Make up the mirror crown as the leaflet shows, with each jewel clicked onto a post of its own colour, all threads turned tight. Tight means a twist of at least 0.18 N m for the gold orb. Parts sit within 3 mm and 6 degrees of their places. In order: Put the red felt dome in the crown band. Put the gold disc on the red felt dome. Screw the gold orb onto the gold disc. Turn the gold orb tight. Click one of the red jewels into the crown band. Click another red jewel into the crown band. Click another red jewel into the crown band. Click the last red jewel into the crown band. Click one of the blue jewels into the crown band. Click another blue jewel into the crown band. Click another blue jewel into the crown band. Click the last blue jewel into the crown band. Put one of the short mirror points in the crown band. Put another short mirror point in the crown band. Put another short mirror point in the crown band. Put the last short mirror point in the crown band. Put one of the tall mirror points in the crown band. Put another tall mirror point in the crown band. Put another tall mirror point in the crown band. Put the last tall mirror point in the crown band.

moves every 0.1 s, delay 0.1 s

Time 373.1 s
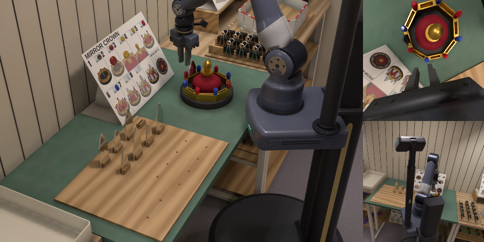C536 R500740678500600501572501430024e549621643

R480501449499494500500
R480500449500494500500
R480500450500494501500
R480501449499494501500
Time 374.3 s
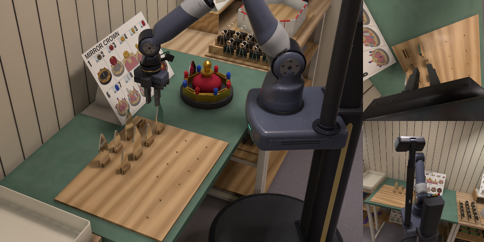C536 R471743608500600501588501453024e533625612

R491517478
R497516491
R500513498
R501511500
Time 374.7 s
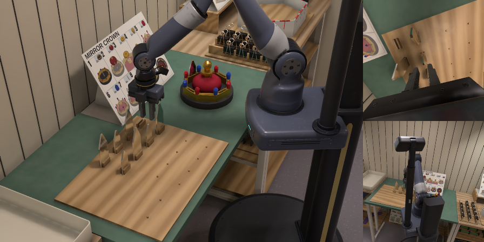C536 R469749602500600501589501455024e528629609

R501506501
hold
hold
hold
hold
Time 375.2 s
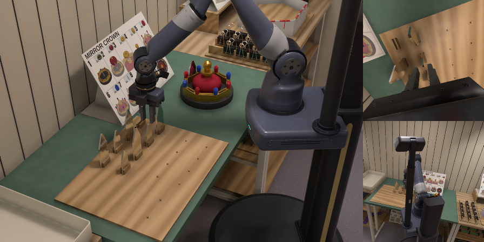C536 R469752602499600500589501455024e526630609

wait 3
R501500501
hold
hold
R500499501
R500501501
R501504501
R501510501
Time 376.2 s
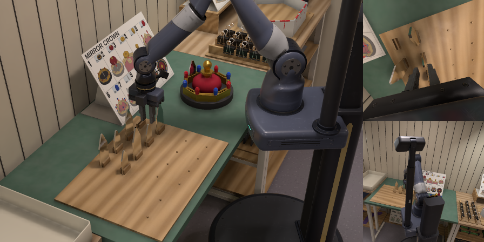C536 R469752602500600500589501455024e526631609

R501516501
R501518501500499500500
R501517501
R501514501500500500500
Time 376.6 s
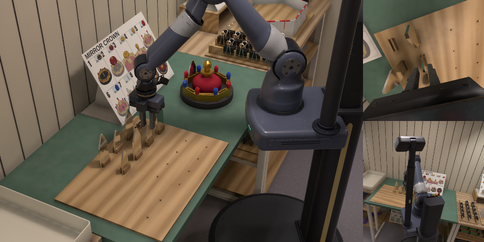C536 R469759602500600500590501456024e522634609

R501510500
R501505500
hold
hold
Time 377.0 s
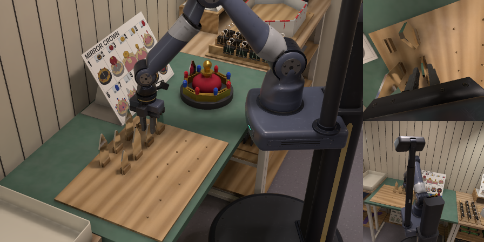C536 R469763602500600501590500455024e520637608

R501499501500500500476
hold
hold
hold
hold
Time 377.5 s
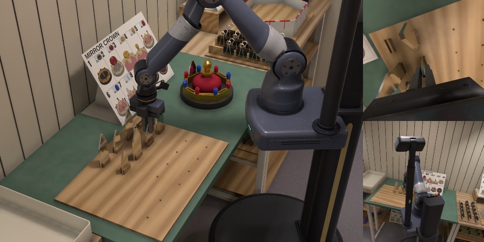C536 R469763602500600501590500455006e520637608

hold
hold
hold
R500495500
R500488500
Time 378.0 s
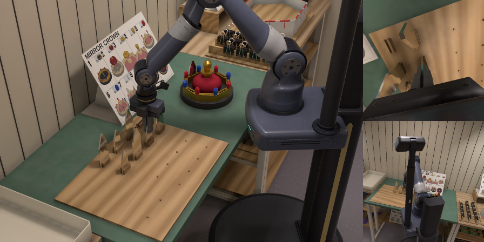C536 R469763602500600501590500455004e520637608

R501478500
R501470501
R501461502
R502454504
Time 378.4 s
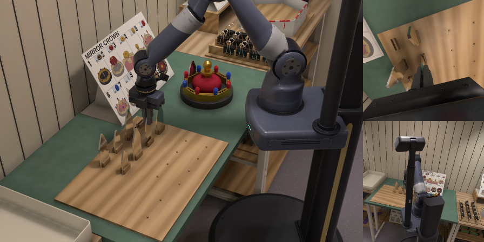C536 R469750602500600501590501455004e527630609

R506453509500499500500
R510459516500497500500
R513467522500491500500
R515475526500485499500
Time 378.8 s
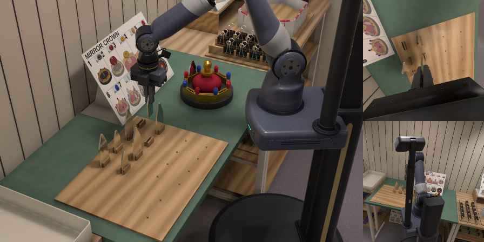C536 R472733607499600500591501459004e537623612

R517483530500483499500
R518488532500482500500
R519492533500482500500
R519494534500482500500
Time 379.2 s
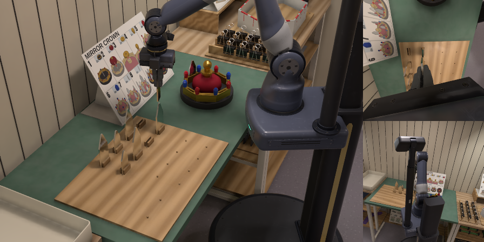C536 R479726620499600500599501485004e547617617

R519496534500482500500
R519498533501483500500
R519501534501483499500
R519503534500482499500
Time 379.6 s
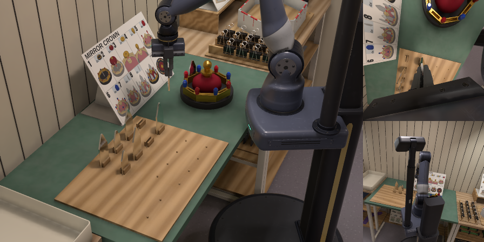C536 R489725637499600500599500515004e554615623

R519506534500482500500
R520508534501482500500
R520510534501482500500
R519513533500482500500
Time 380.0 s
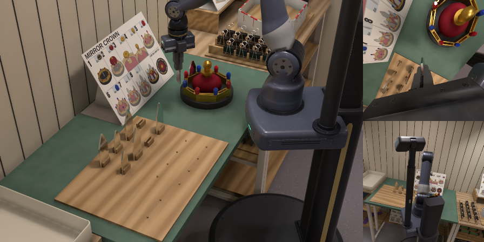C536 R496728650500600500592500538004e556614627

R518515533500482500500
R517517531500483500500
R516520528501487500500
R514523524501491500500
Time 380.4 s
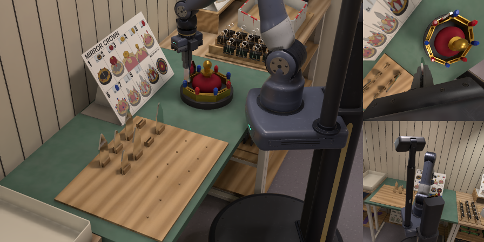C536 R504735664499600500580501561004e555615633

R509521516501495500500
R505518507
R502514502
R500510501500500500500
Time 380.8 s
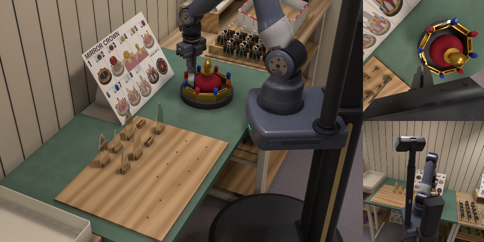C536 R507745670499600501576500566004e550619640

R500505500
hold
hold
hold
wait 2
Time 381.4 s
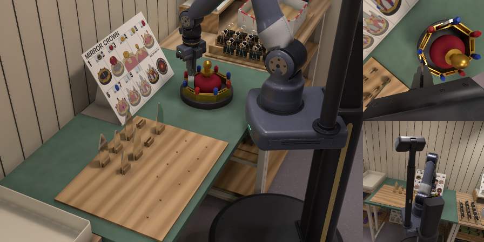C536 R507746670499600501576500566004e549620641

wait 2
R500504500
R499508500
R499510500
R500510500
R500511500
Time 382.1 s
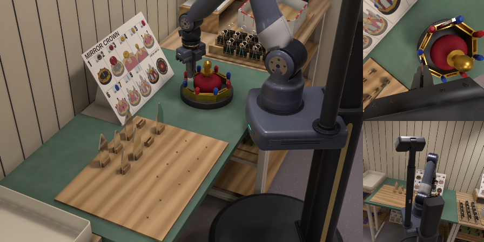C536 R507750670500600501576500566004e546622643

R501511500
R501511500
R501509500
R500505500
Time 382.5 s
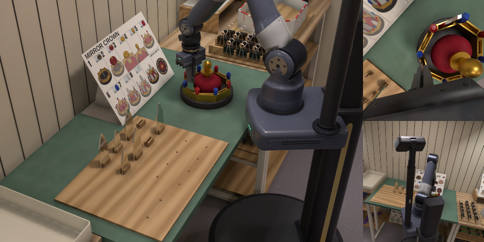C536 R507755670500600501576500566004e543624645

R500503500
hold
hold
R500503500500500500516
hold
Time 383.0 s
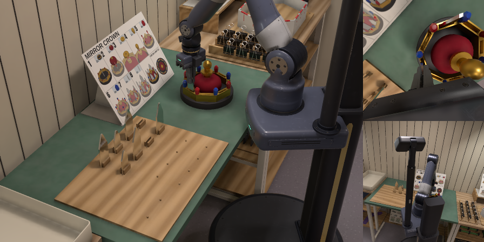C536 R507755670499600501576500565006e543624645

hold
hold
hold
hold
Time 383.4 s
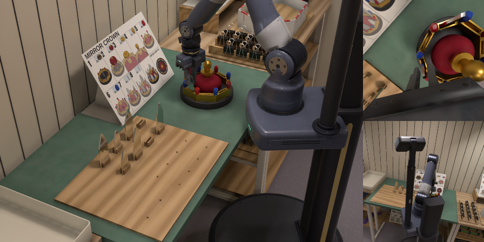C536 R507756670500600501576500566020e543624645

R501494500
R500486499
R498475497
R494467493
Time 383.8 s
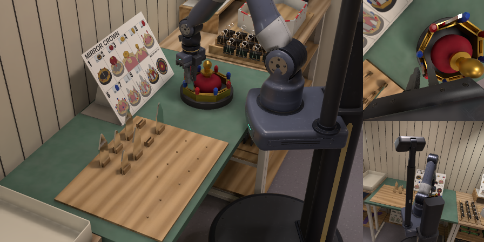C536 R507753670499600501576500565020e545623644

R486467483500505500500
R479472474500511500504
R473484467500515500500
R470495463499517500500
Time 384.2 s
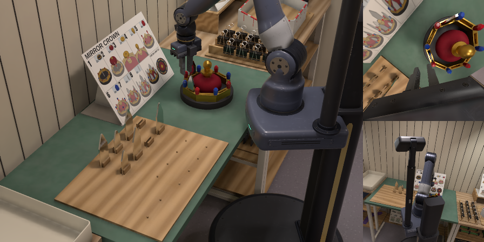C536 R501740663499600501581500559024e551618635

R469500462499519500500
R468501461500519500500
R466502460500519500500
R466503459500519500500
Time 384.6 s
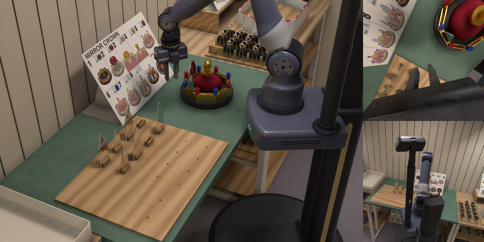C536 R487738647500600501594500535024e544619629

R466502458500519501500
R466502458499519501500
R466502459499518501500
R466502460500518501500
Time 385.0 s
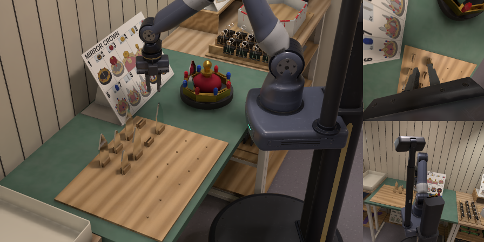C536 R469740626500600501600500503024e532626619

R468501461500519501500
R469501463499519500500
R469502463499519500500
R470504464500518501500
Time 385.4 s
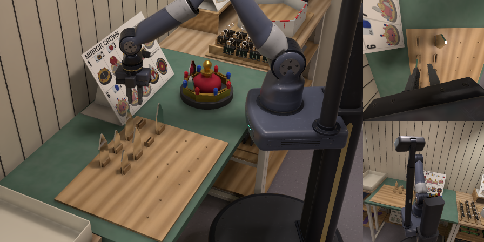C536 R456740610500600501598500478024e525631613

R472509466500515501500
R477514471500511501500
R485517482500506501500
R494517492
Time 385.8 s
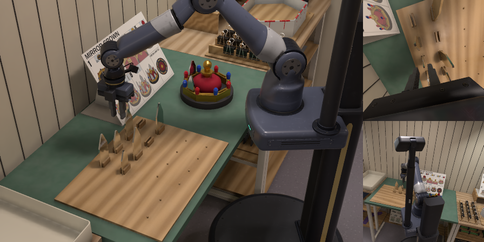C536 R444745596500600501590500456024e515642606

R499514499
R501511501499500500500
R501505501
hold
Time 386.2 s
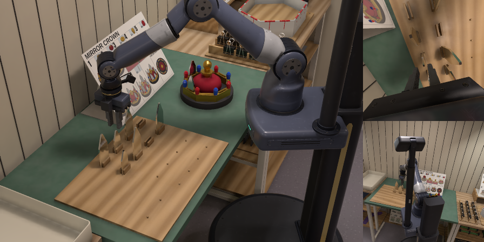C536 R442752593500600501589500455024e512646604

hold
R501500501
hold
hold
R501502500
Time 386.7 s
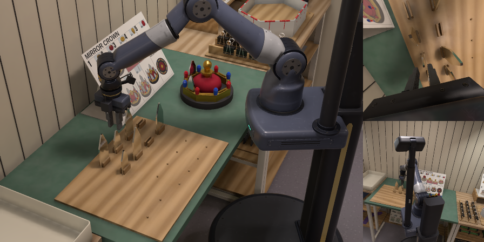C536 R442752593500600501589500455024e512646604

R501506500
R502512500500499500500
R502517501
R501518501
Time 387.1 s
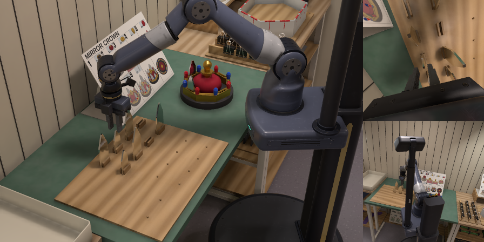C536 R442756593500600501589500455024e510649604

R501516501
R501511501
R501507501
hold
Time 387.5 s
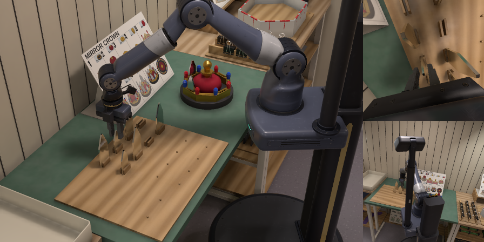C536 R442762593500600501590500455024e508652604

hold
R501499500500500500476
hold
hold
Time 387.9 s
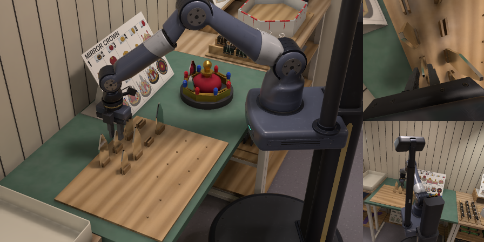C536 R442763593500600501590500455024e508652604

hold
hold
hold
hold
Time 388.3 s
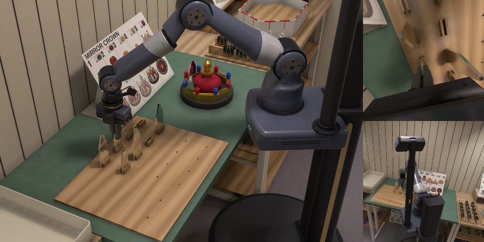C536 R442763593500600501590500455004e508652604

hold
R501493501
R501486501
R501476501
R501468501
R503457503
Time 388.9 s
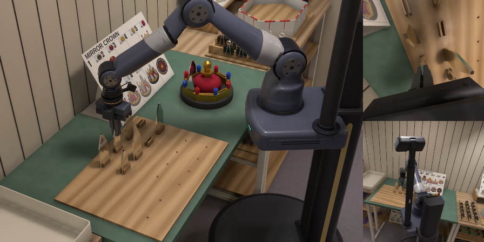C536 R442757593500600501590500455004e510649604

R507451507500499500500
R514450515500496500500
R522455523500493500500
R528463530500490500500
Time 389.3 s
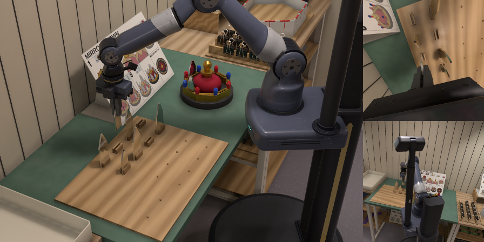C536 R445738597499600501591501458004e519638607

R532471535500488499500
R534477538500487499500
R535480538500487499500
R537483540500487500500
